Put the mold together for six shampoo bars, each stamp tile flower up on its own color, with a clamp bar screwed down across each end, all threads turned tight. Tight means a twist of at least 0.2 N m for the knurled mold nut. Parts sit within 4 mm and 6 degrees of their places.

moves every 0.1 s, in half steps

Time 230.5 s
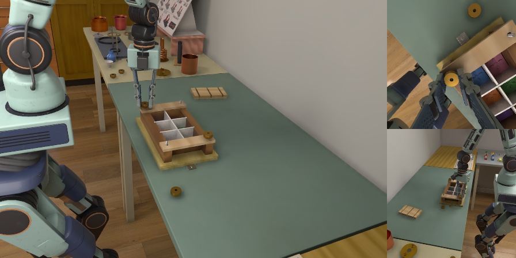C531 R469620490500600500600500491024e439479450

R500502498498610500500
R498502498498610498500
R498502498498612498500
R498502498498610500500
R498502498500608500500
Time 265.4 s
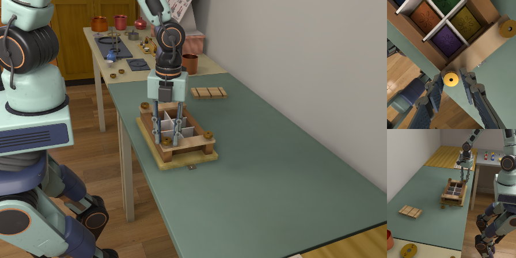C531 R492620436501600500600499491035e442478427

R500500500500390500500
R500500500500392500500
R500500500500390500500
R500500502500390500500
R500500502500394500500
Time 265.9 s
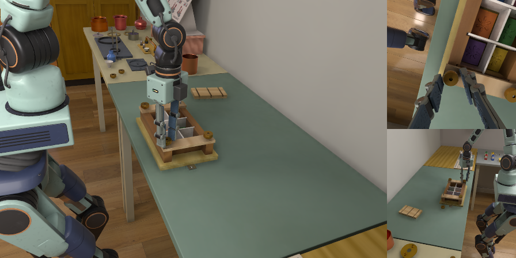C531 R492620436501600500549500587035e442479421

R500500500500408500500
R500500500500428502500e504508470
R500500500500458500500
hold
R500500500
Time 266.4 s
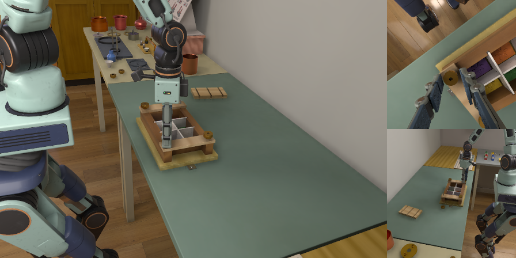C531 R492620436501600500497500600035e442480416

hold
hold
hold
R500500500500500502464
hold
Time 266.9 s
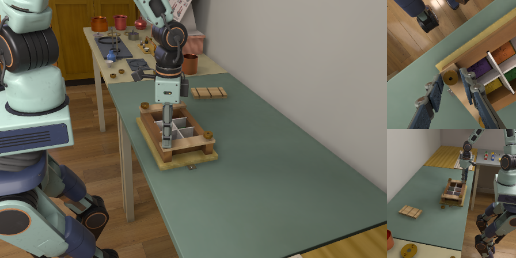C531 R492620436500600500497500600033e442480416

hold
hold
hold
hold
R500500502502512498500
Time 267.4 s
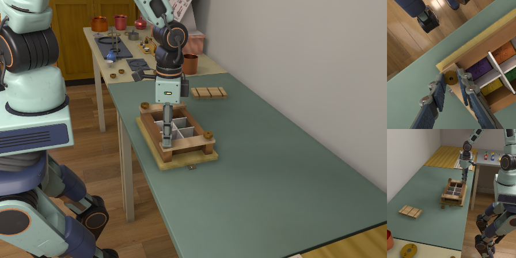C531 R492620436500600500498500600024e443480415

R500500502500534498500
R500500502500562500500
R500500502500590500500
R500500504500604500500
R500500504500610500500
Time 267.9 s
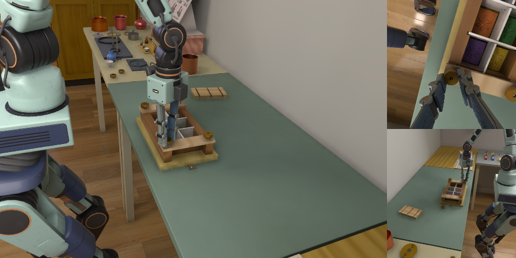C531 R492620436501600500558500582024e442479420

R500500504500612500500
R500500504500612500500
R500500504500612500500
R502500504500612500500
R502500504500610500500
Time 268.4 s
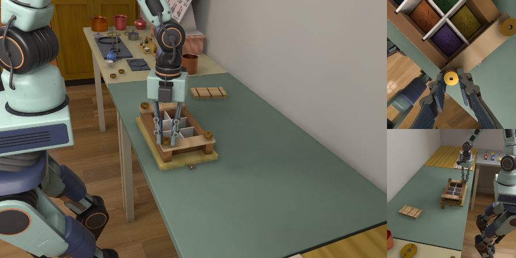C531 R492620436500600499598500481024e442478427

R502500504500608500500
R502500504500610500500
R502500504500612500500
R504500502500610500500
R504500502500612500500
